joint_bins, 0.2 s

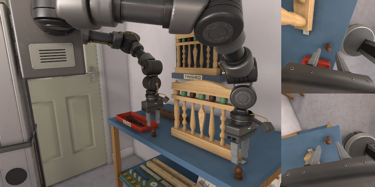R joints 83 35 -124 69 -52 7 27, 570 -388 81, 0 0 -100, -98 -20 0, 48. L joints 83 2 -124 86 -55 -5 -84, 477 59 79, 0 0 -100, -98 -20 0, 48. Torso joints 817. Base. Camera 49 -801 433, 38 90 -20, 91 -40 -5

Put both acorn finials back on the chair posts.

120 124 128 118 133 129 125 111 122 126 125 118 132 130 120 111 128 128 128 128
